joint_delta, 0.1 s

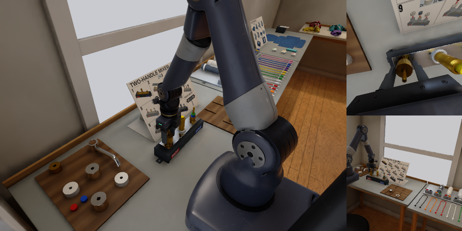R joints 13 41 111 0 28 163, 397 -77 99, 0 0 -100, 6 -100 0, 48. Torso joints 584. Base. Camera 56 388 655, 45 -65 -61, -81 -59 3

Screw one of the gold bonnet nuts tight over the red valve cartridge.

R500500499499501490506 B500500500
